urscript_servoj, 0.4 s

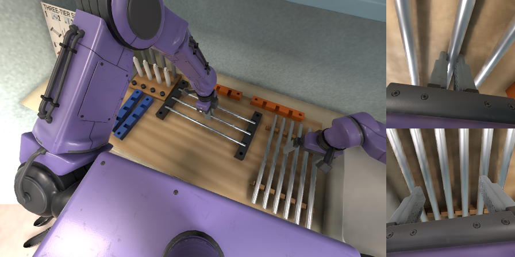R joints 136 68 28 126 70 79 -154, 399 -300 84, 0 0 -100, 0 100 0, 94. L joints 130 -8 15 101 21 -33 -87, 474 77 36, -3 -20 -98, 99 -16 0, 16. Torso joints 740. Base. Head 20 64. Camera 109 21 634, 41 15 -90, 34 -94 0
servoj([2.3801, 1.1903, 0.4859, 2.1964, 1.2303, 1.3717, -2.6867]) # right
rq_move(0) # right
servoj([2.2700, -0.1422, 0.2551, 1.7598, 0.3632, -0.5694, -1.5098]) # left
rq_move(212) # left
set_torso([0.740])
set_base([0.000, 0.000, 0.0000])
set_head([0.3486, 1.1149])

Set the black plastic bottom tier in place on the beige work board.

servoj([2.3848, 1.1952, 0.4823, 2.2015, 1.2253, 1.3738, -2.6853]) # right
servoj([2.3963, -0.1131, 0.2925, 1.9295, 0.3384, -0.5300, -1.5366]) # left
rq_move(254) # left
